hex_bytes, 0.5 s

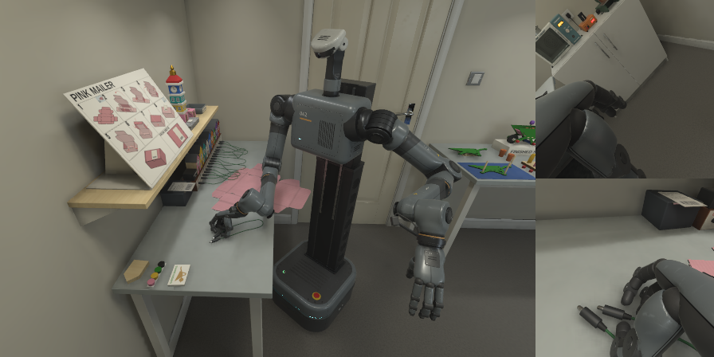R -200 744 799, -28 88 -38, -74 6 67, 11, tips 18 27 107, 26 66 109, 6 44 75, -13 40 67. L 395 624 448, 0 100 0, 28 0 96, 96, tips 17 13 122, 29 -106 123, 6 -107 125, -18 -107 121. Base. Camera 743, 0 51 86, 100 0 0

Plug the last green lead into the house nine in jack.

81A801820800800800E307F88167FF8017F4801800800800800800800800800800800800800000800800800800800800800800800800800800800800800
